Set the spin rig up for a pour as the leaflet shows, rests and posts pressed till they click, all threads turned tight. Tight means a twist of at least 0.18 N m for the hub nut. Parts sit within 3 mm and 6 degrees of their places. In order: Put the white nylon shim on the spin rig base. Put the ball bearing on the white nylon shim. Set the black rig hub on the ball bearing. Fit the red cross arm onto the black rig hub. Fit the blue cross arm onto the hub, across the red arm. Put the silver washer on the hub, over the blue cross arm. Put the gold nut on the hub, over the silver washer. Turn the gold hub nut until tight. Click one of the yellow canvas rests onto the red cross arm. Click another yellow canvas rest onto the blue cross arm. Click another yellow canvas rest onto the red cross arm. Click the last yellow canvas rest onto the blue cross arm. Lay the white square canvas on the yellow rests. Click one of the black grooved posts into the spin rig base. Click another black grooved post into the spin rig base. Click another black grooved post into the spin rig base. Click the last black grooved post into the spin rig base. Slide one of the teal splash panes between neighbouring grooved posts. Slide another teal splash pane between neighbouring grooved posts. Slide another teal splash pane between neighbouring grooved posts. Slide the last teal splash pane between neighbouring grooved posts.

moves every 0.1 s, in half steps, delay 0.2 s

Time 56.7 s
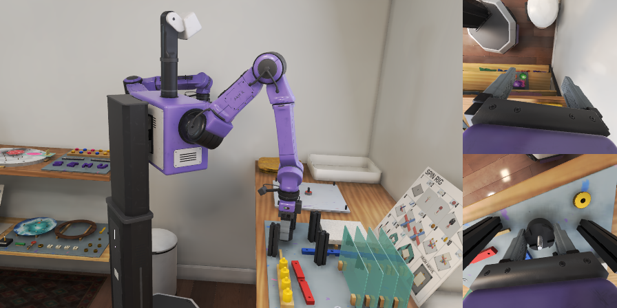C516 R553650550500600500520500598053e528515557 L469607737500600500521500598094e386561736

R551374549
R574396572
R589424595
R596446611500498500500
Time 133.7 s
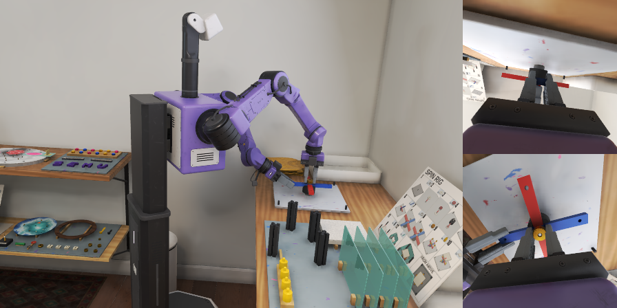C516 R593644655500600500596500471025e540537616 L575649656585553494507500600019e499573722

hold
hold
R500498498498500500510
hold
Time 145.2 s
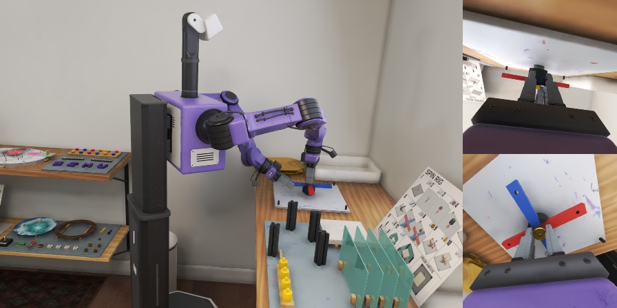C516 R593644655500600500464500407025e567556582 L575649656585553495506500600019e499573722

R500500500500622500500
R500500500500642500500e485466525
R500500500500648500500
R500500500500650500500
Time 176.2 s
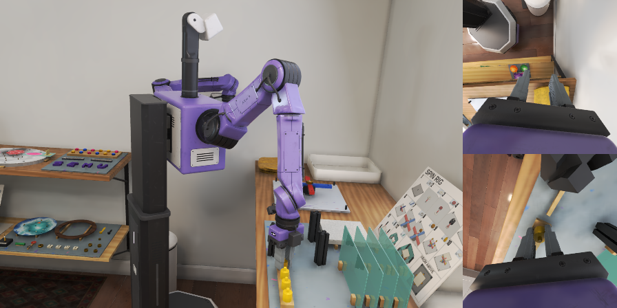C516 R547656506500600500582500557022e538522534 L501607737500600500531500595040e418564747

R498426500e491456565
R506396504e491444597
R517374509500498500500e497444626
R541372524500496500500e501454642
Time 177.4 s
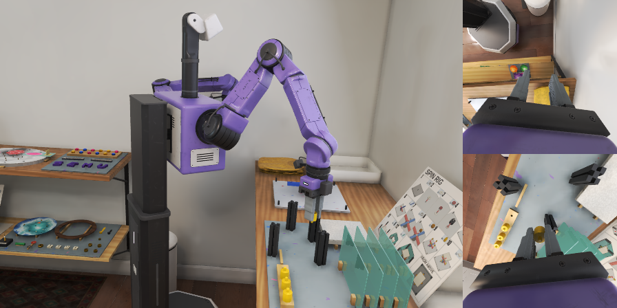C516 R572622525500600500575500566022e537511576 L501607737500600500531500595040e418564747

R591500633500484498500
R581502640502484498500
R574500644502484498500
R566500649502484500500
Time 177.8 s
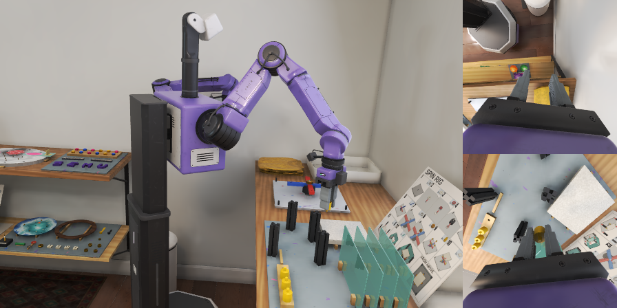C516 R586622544500600499570501572022e537513587 L501607737500600500531500595040e418564747

R558500651502484500500
R550500656502484500500
R540502658502484500500e483512549
R530502659502484500500e482504531
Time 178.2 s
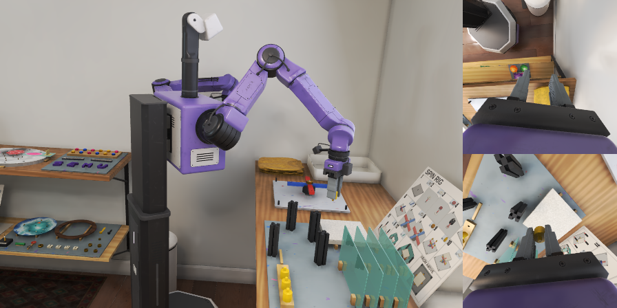C516 R595622566500600499564500577022e535516596 L501607737500600500531500595040e418564747

R521500661502484500500e485496513
R513500662502486500500e486494507
R505502662502484500500e490496503
R494506661502484500500e498498500
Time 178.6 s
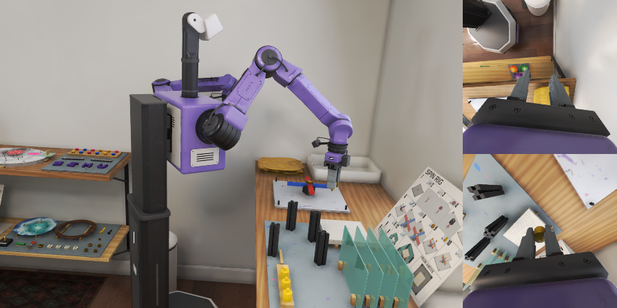C516 R598622590500600499557500582022e532516601 L501607737500600500531500595040e418564747

R486512659502484500500e500504504
R480520657502486500500e507510510
R472534652502486500500e513520517
R471548634502486500500e519526523
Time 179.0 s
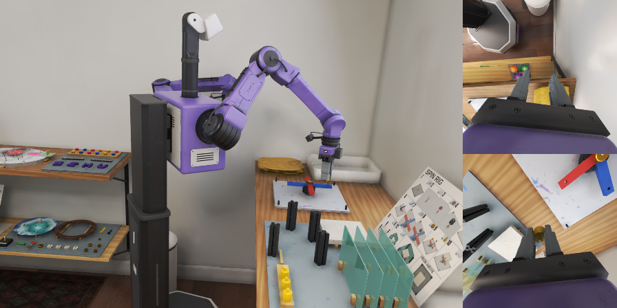C516 R597624614500600499550501586022e532517602 L501607737500600500531500595040e418564747

R472562606e529532518
R480564573502492498500e531532514
R486558543e528528509
R493542520
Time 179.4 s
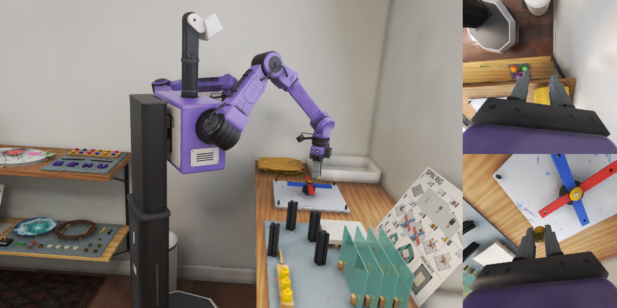C516 R592632632500600500545500589022e535521605 L501607737500600500531500595040e418564747

hold
hold
hold
hold
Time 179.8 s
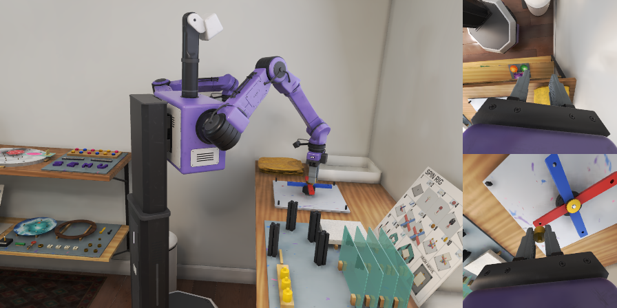C516 R591637635501600500544499590022e537524606 L501607737500600500531500595040e418564747

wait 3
R500500500
R500502500
R500512502
R500524502498502502500
R500530502
R502530502
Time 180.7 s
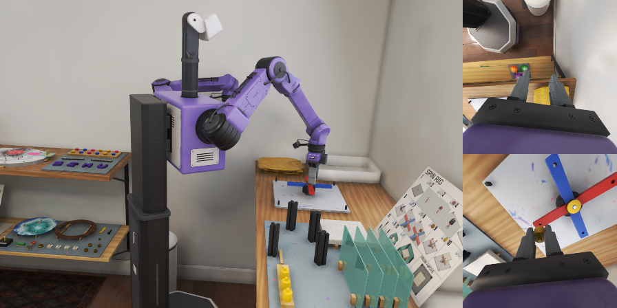C516 R591637635501600500544500590022e538524606 L501607737500600500531500595040e418564747

R500528500
R500524500
R500520500
R500516500
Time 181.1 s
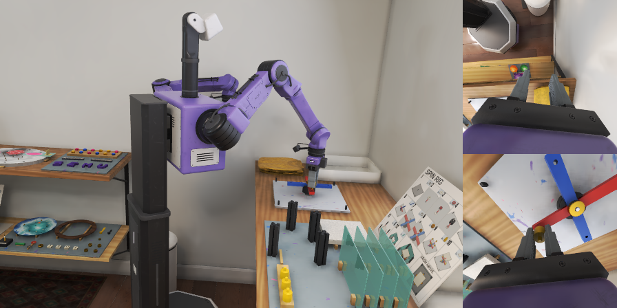C516 R592642635500600499545501589022e540527608 L501607737500600500531500595040e418564747

hold
hold
hold
hold
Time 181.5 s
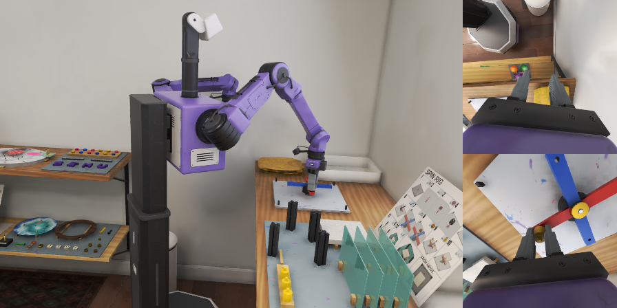C516 R592645635500600499545501589022e541529608 L501607737500600500531500595040e418564747

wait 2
R500502498504500500500
R500504498506498498500
R500508498510498497500
R500510496510500499500
R500514496510500499500
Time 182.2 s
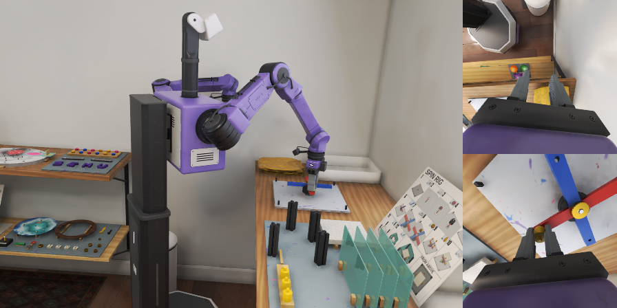C516 R592645635500600501545499589022e541528608 L501607737500600500531500595040e418564747

R500516498508500500500
R500518498506500500500
R500522498504500500500
R500524500
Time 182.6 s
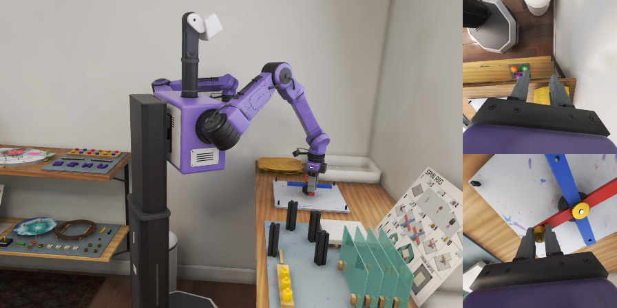C516 R592646635501600506544494589022e544528604 L501607737500600500531500595040e418564747

R500526500502500502500
hold
hold
R500514500
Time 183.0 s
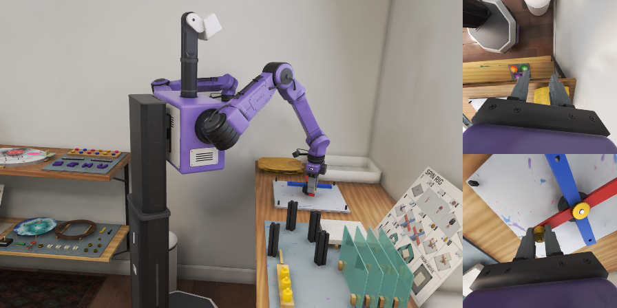C516 R592647634501600508544492589022e544528603 L500607737500600500531500595040e418564747

R500506500494500502500
R500498502490500503500
R500494502488500503500
R500490504486500501500
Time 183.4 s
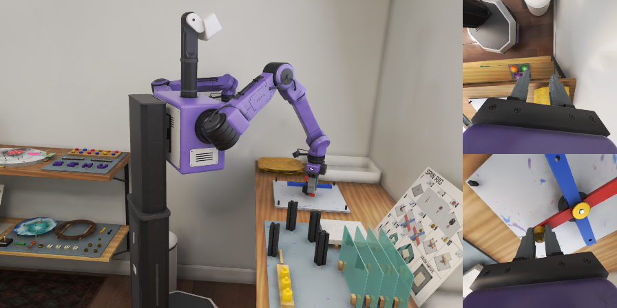C516 R592647634501600508544492589022e544528604 L500607737500600500531500595040e418564747

R500490504486500501500
R500488502488500501500
R500490502
R500492500496500500500
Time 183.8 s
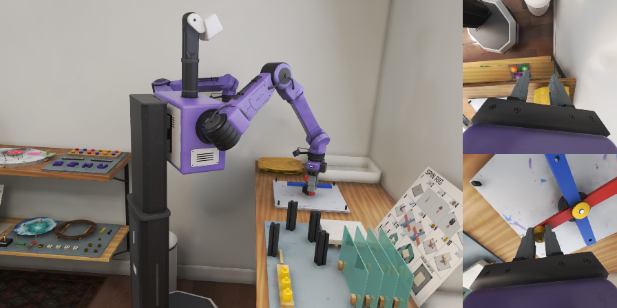C516 R592645635500600502544498590022e541529608 L501607737500600500531500595040e418564747

hold
hold
hold
hold
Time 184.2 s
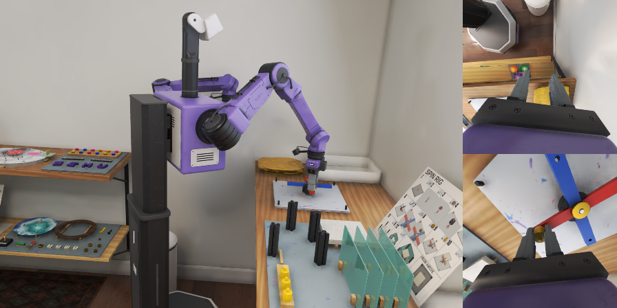C516 R592644635500600498544501590022e540529609 L501607737500600500531500595040e418564747

R500502500502500500500
R500504500
R498506500
R500504500502500500500
hold
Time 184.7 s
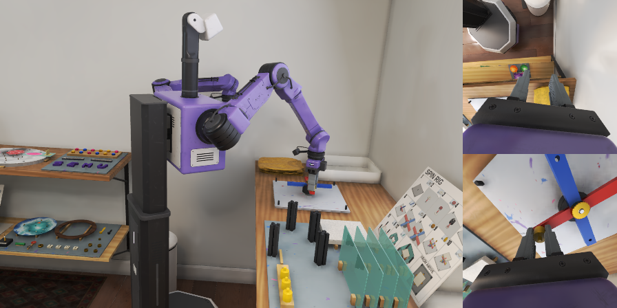C516 R592645635500600499544501590022e541529608 L501607737500600500531500595040e418564747

hold
hold
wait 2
R498502498
hold
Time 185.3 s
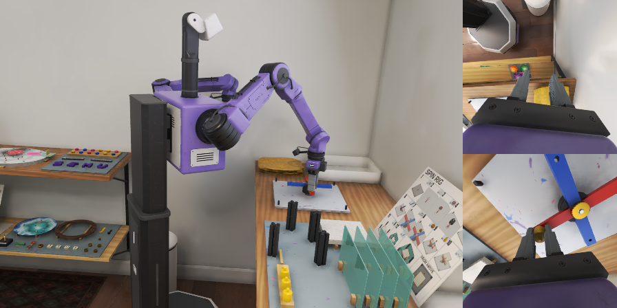C516 R592645635500600500544500590022e541529608 L501607737500600500531500595040e418564747

hold
hold
R500502498500500500514
hold
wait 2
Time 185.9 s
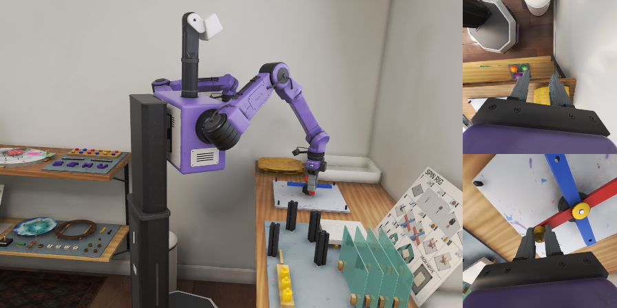C516 R591645635500600500544500590028e541529608 L501607737500600500531500595040e418564747

R500496500
R500484500
R500466500
R502438492
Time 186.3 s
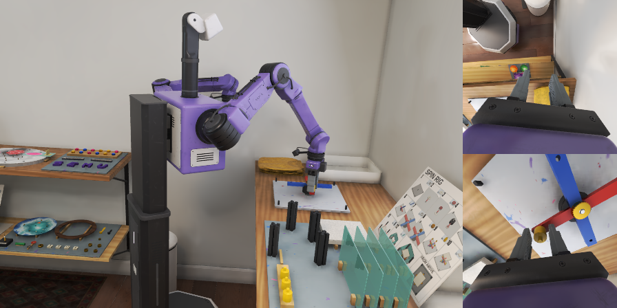C516 R592645635500600500544500590036e541528608 L501607737500600500531500595040e418564747

R503416480500502500500
R509412445500506500500
R513422411498508500500
R514446377498512502500
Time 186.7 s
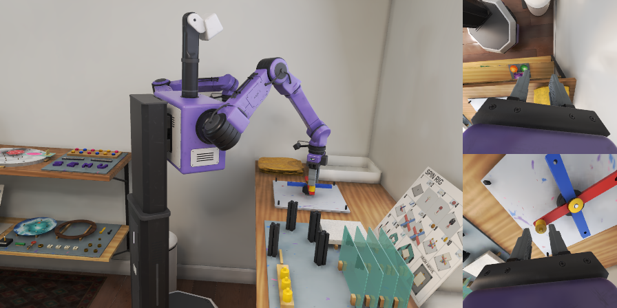C516 R592636634500600500545500589036e538524606 L501607737500600500531500595040e418564747

R513466359500512502500
R508484349500514502500
R502492346500514500500
R496498344498514500500
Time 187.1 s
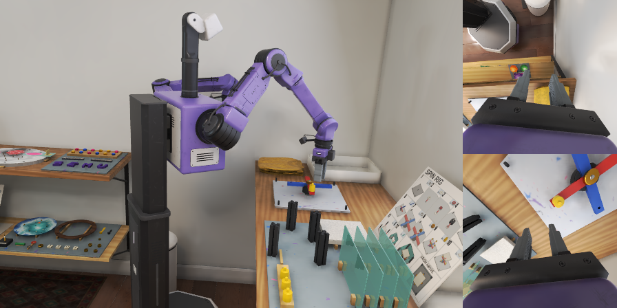C516 R594628616500600500550500587036e536517597 L501607737500600500531500595040e418564747

R490500344498516500500
R484500345498516500500
R478500347500516500500
R472500347500514500500
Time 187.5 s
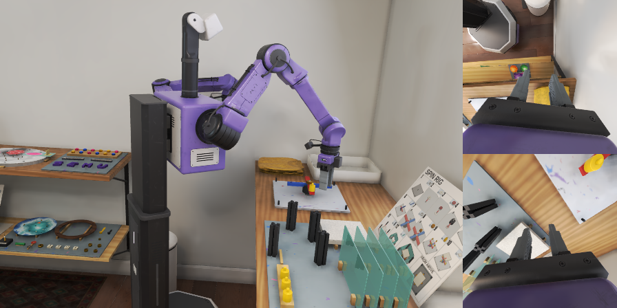C516 R594627593500600500556500583036e536512585 L501607737500600500531500595040e418564747

R466500348500514500500
R460500350498514500500
R454500350498514502500
R448500353498514502500
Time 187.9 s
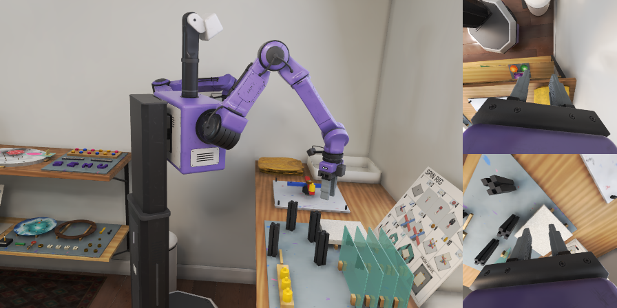C516 R591627570500600501562499578036e535510573 L501607737500600500531500595040e418564747

R444500355498514500500
R438500357498516500500e476494453
R432500359498516500500e483496473
R427500362498516500500e493498488
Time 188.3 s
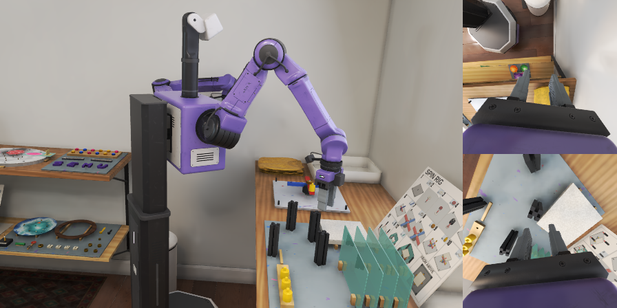C516 R582627545500600500568500573036e531508560 L501607737500600500531500595040e418564747

R423500364498514500500e502502494
R419502366498514500500e510506493
R413506368498514500500e517512489
R409514373498514500500e527518481
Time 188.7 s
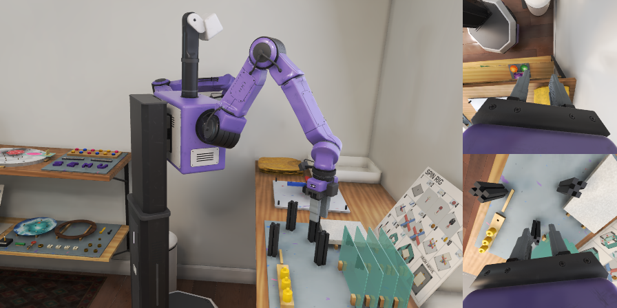C516 R573627527500600501573500568036e529507558 L501607737500600500531500595040e418564747

R405524379498514500500e532526470
R404538387498514502500e542536458
R406554397498514502500e543544444
R421570416e543550434
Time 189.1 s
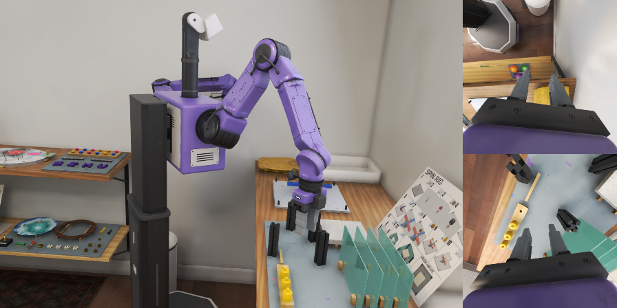C516 R558631506500600501579499562036e534511553 L501607737500600500531500595040e418564747

R439578437498508500500e539554434
R462572460e531548444
R477556479
R491534490498502500500
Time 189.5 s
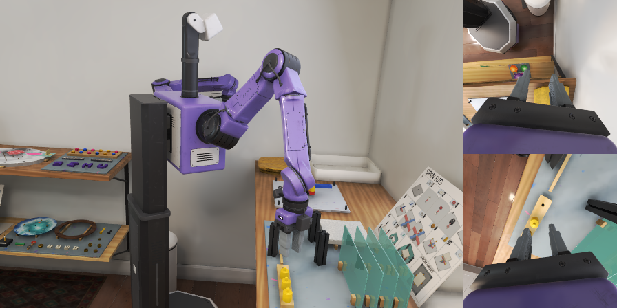C516 R548640495500600501581500558036e538517545 L501607737500600500531500595040e418564747

hold
hold
R500502500
hold
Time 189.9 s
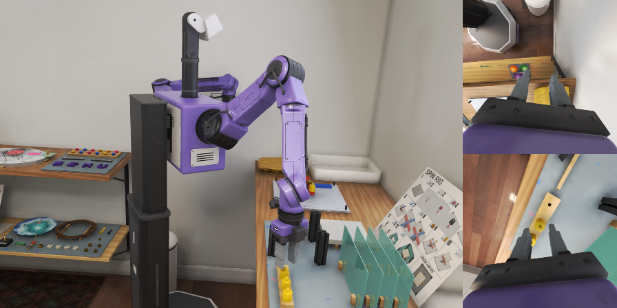C516 R546646493500600500582500557036e541521540 L501607737500600500531500595040e418564747

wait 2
R498514502500500500503
R498530502
R498546502
R500554502500500498500
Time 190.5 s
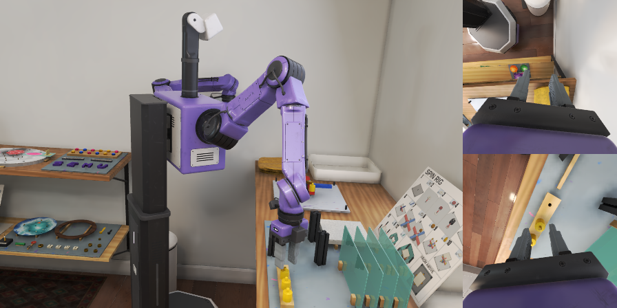C516 R546646493500600500582500557039e541521540 L501607737500600500531500595040e418564747

R500548500
R500538500
R500522500
hold
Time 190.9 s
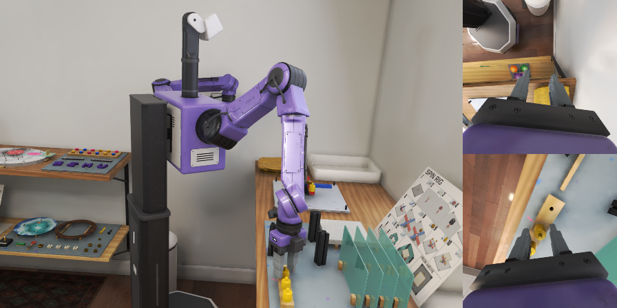C516 R546655493500600500582500557039e542526534 L501607737500600500531500595040e418564747

hold
hold
hold
R500500500500500500461
hold
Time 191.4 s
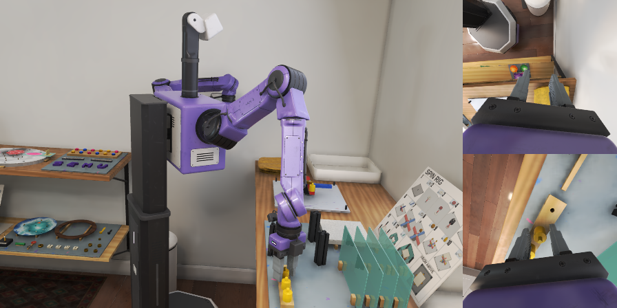C516 R546656494500600500582500557039e542527533 L501607737500600500531500595040e418564747

hold
hold
R500492500
R500480500
R500456500
